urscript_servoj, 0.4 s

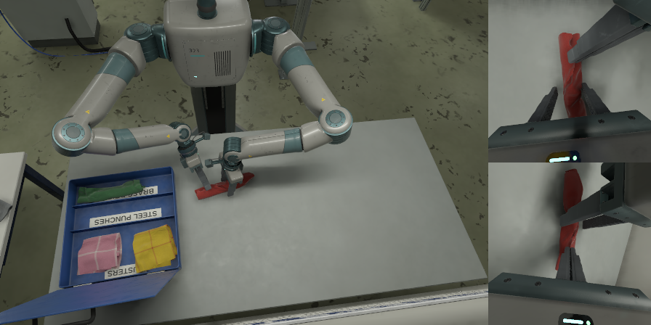R joints 93 30 -124 138 26 -67 23, 509 -59 918, 52 31 -80, 79 17 58, 1. L joints 91 22 -109 117 75 -68 24, 511 21 904, 10 -11 -99, -96 -28 -7, 62. Torso joints 751. Base. Camera 980 -5 2045, -45 8 -89, 11 99 4
servoj([1.6288, 0.5255, -2.1640, 2.4053, 0.4532, -1.1617, 0.4005]) # right
rq_move(252) # right
servoj([1.5892, 0.3865, -1.8990, 2.0363, 1.3134, -1.1798, 0.4185]) # left
rq_move(131) # left
set_torso([0.751])
set_base([0.000, 0.000, 0.0000])

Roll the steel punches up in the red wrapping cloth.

servoj([1.6281, 0.5264, -2.1641, 2.4079, 0.4505, -1.1641, 0.4013]) # right
rq_move(255) # right
servoj([1.5792, 0.3841, -1.9035, 2.0316, 1.3003, -1.1762, 0.4207]) # left
set_base([0.000, 0.000, 0.0005])
